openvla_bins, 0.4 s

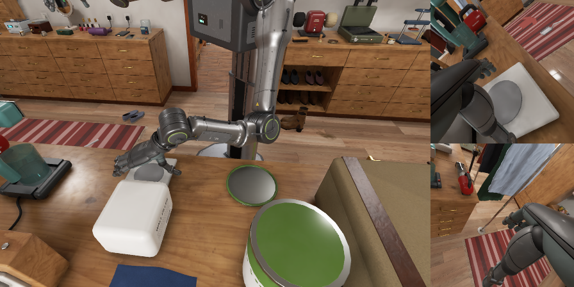R -634 -598 911, 1 75 66, -79 42 -46, 114, tips 18 -13 147, 25 124 148, 5 125 149, -15 125 145, -33 123 122. L -215 97 707, 0 75 66, 99 9 -9, 114, tips 18 38 130, 25 -149 130, 4 -149 131, -15 -150 126, -36 -145 104. Camera 556, -1 -75 -66

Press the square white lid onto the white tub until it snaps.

128 128 128 128 128 128 255 128 128 128 128 128 128 128 128 128 128 128 128 128 128 128 128 133 133 128 128 128 255 128 128 128 128 128 128 128 128 128 128 128 128 128 128 128
